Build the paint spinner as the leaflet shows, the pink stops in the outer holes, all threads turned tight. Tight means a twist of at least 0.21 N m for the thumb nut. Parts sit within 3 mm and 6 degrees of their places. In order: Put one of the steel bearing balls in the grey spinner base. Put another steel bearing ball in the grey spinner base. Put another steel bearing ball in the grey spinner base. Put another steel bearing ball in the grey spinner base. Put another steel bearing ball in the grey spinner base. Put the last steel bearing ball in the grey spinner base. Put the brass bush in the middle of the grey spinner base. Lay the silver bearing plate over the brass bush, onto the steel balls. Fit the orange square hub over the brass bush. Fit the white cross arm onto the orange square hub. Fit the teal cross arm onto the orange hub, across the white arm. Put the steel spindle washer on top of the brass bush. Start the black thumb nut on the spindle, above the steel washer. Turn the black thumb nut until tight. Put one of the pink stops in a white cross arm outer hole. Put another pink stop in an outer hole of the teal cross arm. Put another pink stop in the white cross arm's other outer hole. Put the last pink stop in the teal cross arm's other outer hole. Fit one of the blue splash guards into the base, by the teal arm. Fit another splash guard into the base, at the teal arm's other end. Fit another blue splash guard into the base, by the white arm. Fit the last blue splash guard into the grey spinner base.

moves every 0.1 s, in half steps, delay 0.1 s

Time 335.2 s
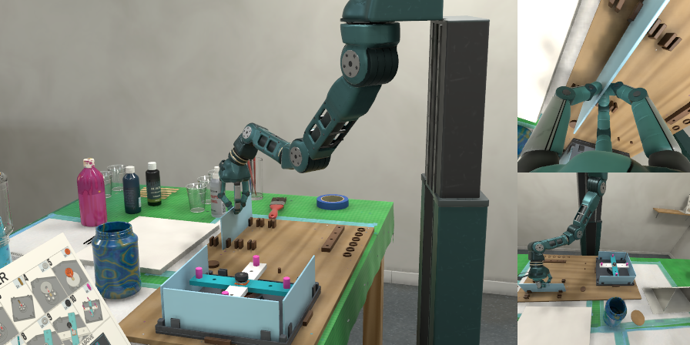C515 R480663759500600500595500468000t500489652i506503651m494503651e533606698

hold
R500496500
R500486500e498486501
R500470500e500468500
R500456500e500456500
R501446497e500454500
R501442497e500454500
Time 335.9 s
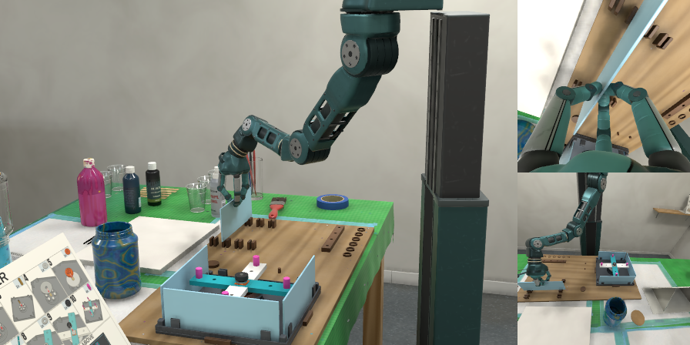C515 R480655760500600500595500468000t500489652i506503651m494503651e533601698

R500446500e498454501
R500456500e499456503
R500456500e499456503
R500456500e500456500
R500458500e500456500
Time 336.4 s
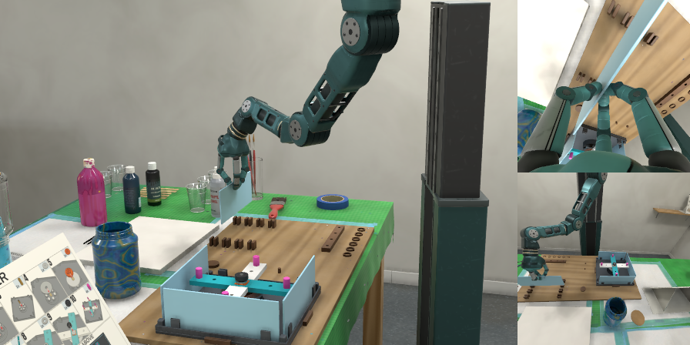C515 R480642759500600500595500468000t500489652i506503651m494503651e533589698

R500458500e500456500
R500460500e500456500
R500470500e500458500
R500484500
hold
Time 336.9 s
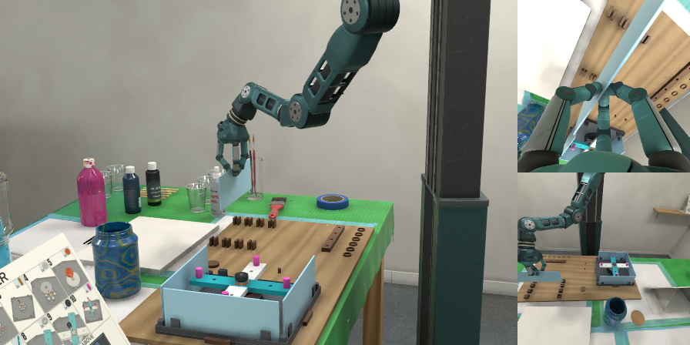C515 R480632760500600500595500468000t500489652i506503651m494503651e533577698

hold
R500498500
hold
R501498497
R504490488500494500500
R506482474500488500500
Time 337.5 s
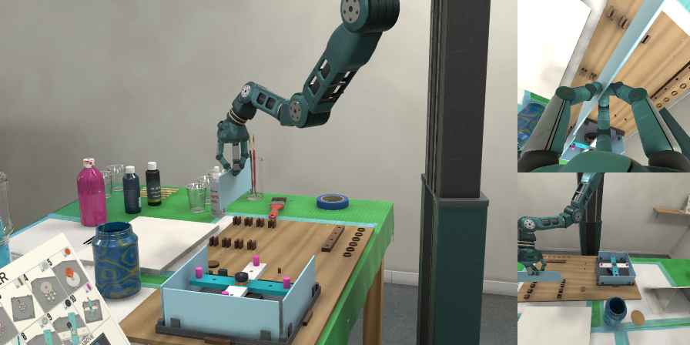C515 R481632759500600500595500468000t500489652i506503651m494503651e533577698

R512480453500478500500
R515482434500470500500
R519488424501466502500
R519492422501464502500
R519496422500462500500
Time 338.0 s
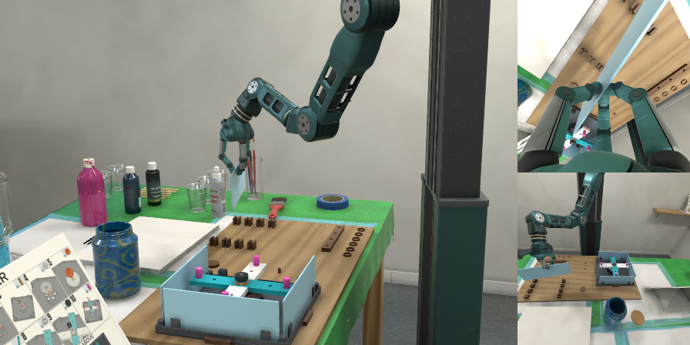C515 R484628746499600501599501489000t500489652i506503651m494503651e537584689

R519498422500462500500
R519500422498464501500
R519502422498464501500
R519502422500464500500
R519504422500462500500
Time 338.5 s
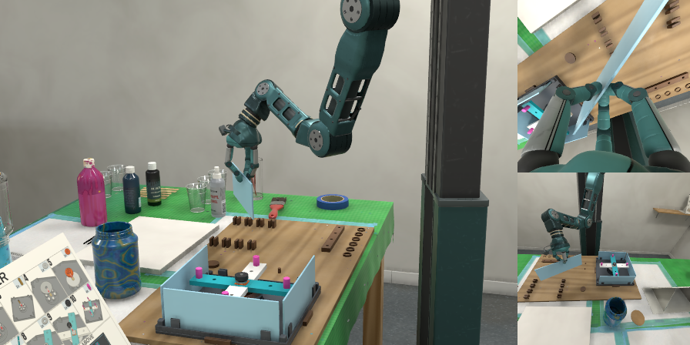C515 R489628725497600501597502523000t500489652i506503651m494503651e544591677

R518506423500462500500
R519508424498464501500
R519510422498464501500
R519512422498464501500
R519512422500464500500
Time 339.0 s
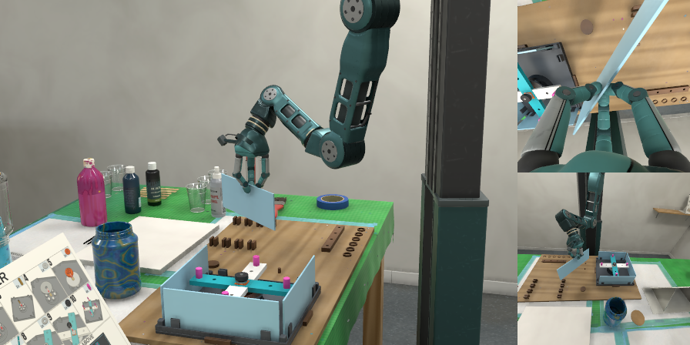C515 R494630702496600501582503557000t500489652i506503651m494503651e550596666

R519514422500464500500
R519518422498464501500
R519520422498464501500
R519524424498462501500
R520528423498462501500
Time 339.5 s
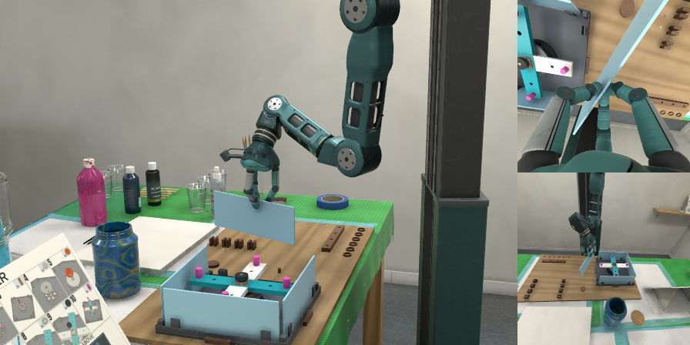C515 R499635681495600500558503581000t500489652i506503651m494503651e558598655

R519538424498464501500
R517550428498468501500
R513552448498476501500
R509546470498486501500
R502528489
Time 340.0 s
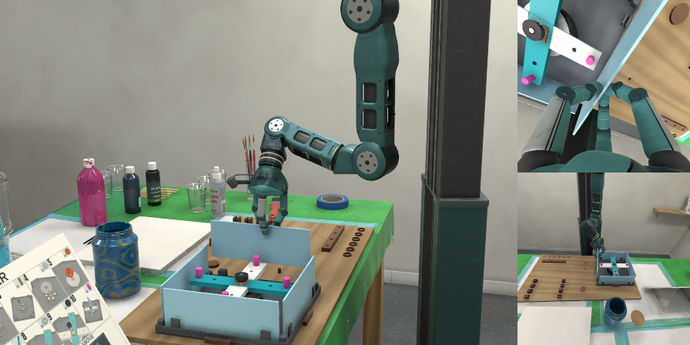C515 R503645665495600498534504594000t500489652i506503651m494503651e567598647

R501510497499498498500
hold
hold
hold
R500500500501500502500
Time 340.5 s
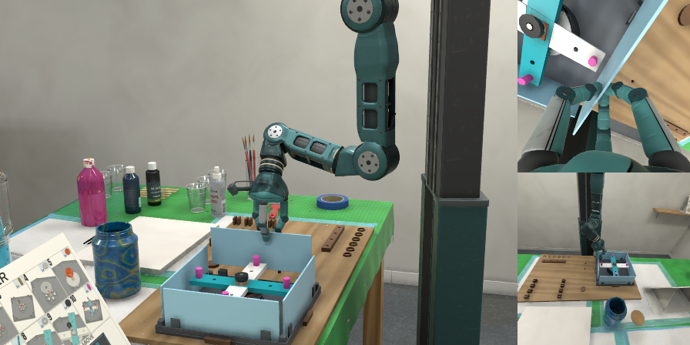C515 R504649663495600497532504595000t500489652i506503651m494503651e568598647

R500502500
R500506500
R500508500
R500510500
R500510500
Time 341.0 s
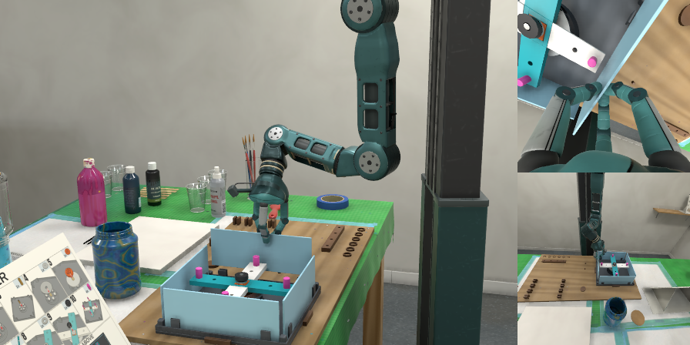C515 R504650663495600498532504595000t500489652i506503651m494503651e568598647

R500510500
R500510500
R500512500
R500512500
R500510500
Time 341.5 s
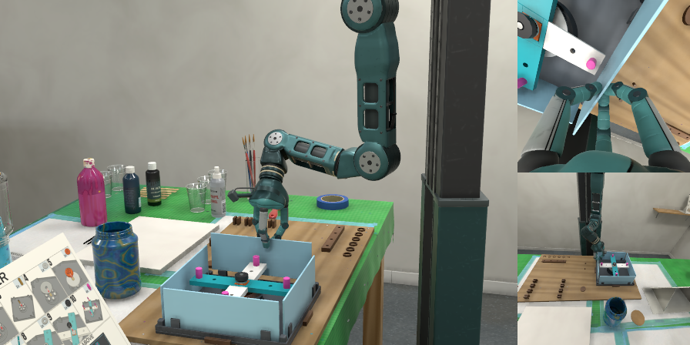C515 R504654663495600497532504595000t500489652i506503651m494503651e568598647

R500510500
R500510500
R500510500
R500510500
R500510500
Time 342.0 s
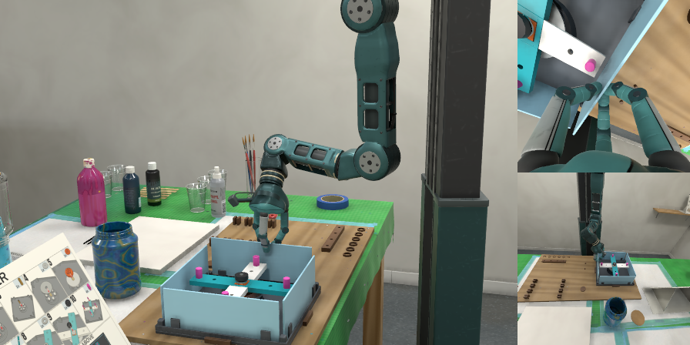C515 R504657663495600497532504595000t500489652i506503651m494503651e568598647

R500512500
R500512500
R500510500
R500510500
hold
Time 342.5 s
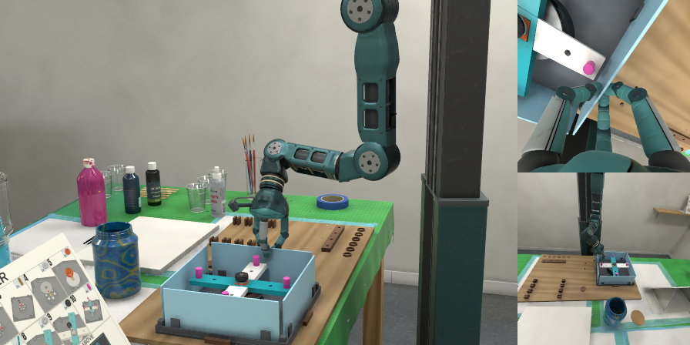C515 R504660663495600498532504595000t500489652i506503651m494503651e568598647

hold
hold
R500500500
hold
Rt500513493i486492491m515492490
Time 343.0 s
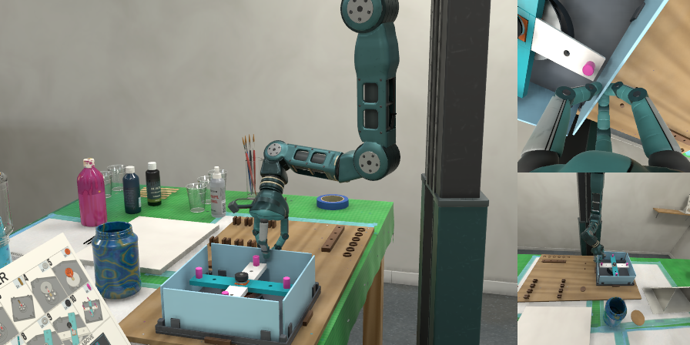C515 R504660663495600498532504595000t500489652i506503651m494503651e568598647

R500500500t500503499i496498498m504498498
R500502500t500499500i501500500m499500500
Rt500499500i501501500m499501500
Rt500499499i502501499m498501499
Rt500498499
R500494500t500494499i507504500m492505500
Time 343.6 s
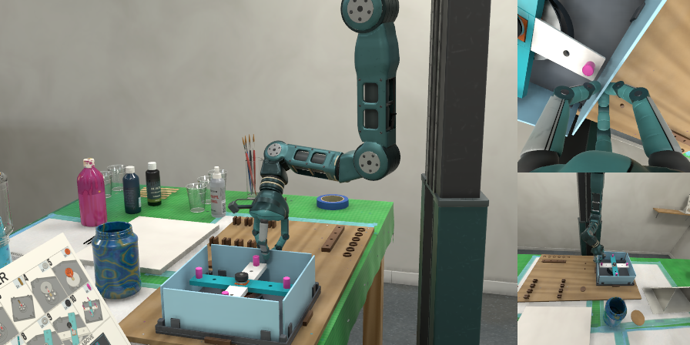C515 R504661663495600498532504595005t500486653i508504651m492504652e568598647

R500472500t500487499i514508501m485509500
R500444500t500484500i517510502m483510501
R502418499t500483501i518510502m483510501
R502410499t500483501i517510501m484509501
R500424500t500483500i517510500m484509500
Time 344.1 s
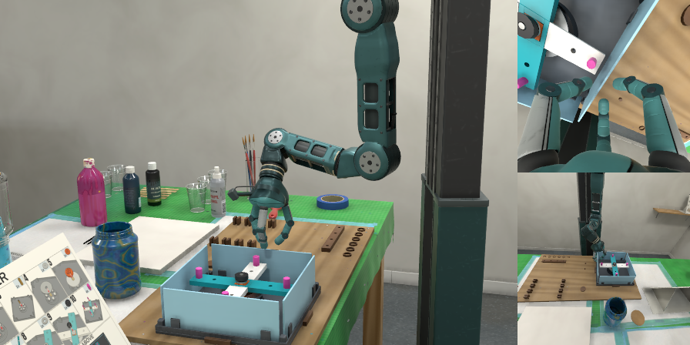C515 R504650663495600498532504595042t500469652i524514652m476514652e569598647

R498448501i513507500m487507500
R500474500
R500492500
hold
hold
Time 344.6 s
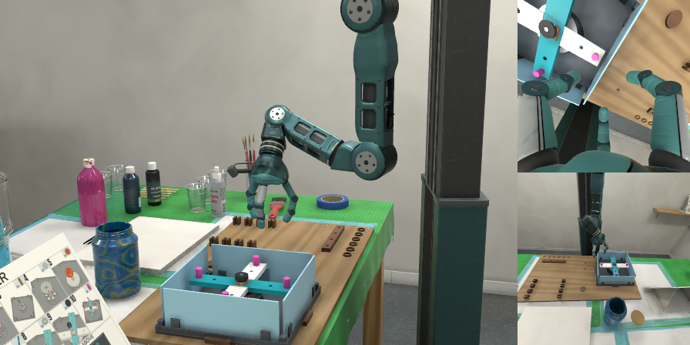C515 R504638663495600498532504595078t500452652i541524653m459524652e567598648

hold
hold
hold
hold
hold
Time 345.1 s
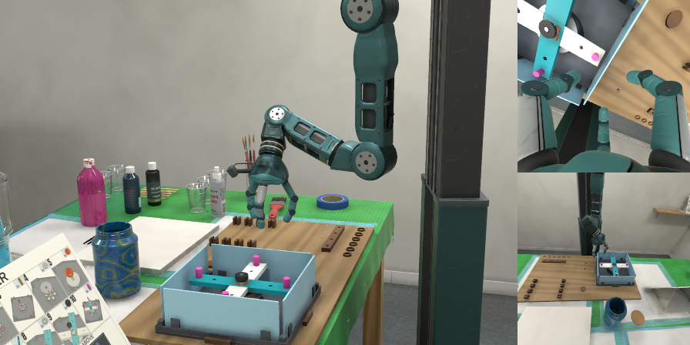C515 R504638663495600498532504595080t500452652i542524653m459524652e567598648

hold
hold
hold
hold
hold
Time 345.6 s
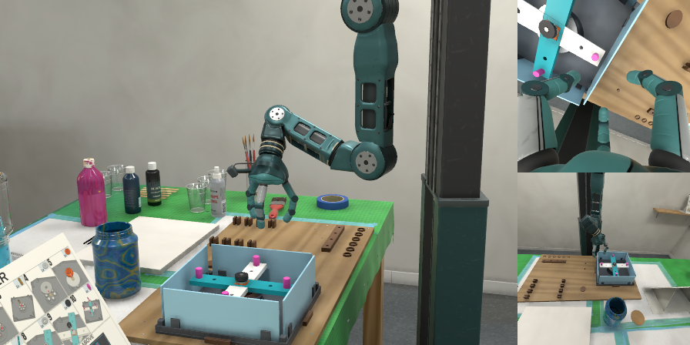C515 R504638663495600498532504595080t500452652i542524653m459524652e567598648

hold
hold
hold
hold
hold
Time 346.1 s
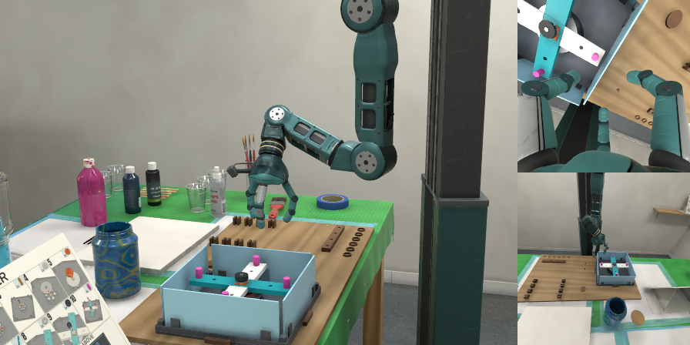C515 R504638663495600498532504595080t500452652i542524653m459524652e567598648

done
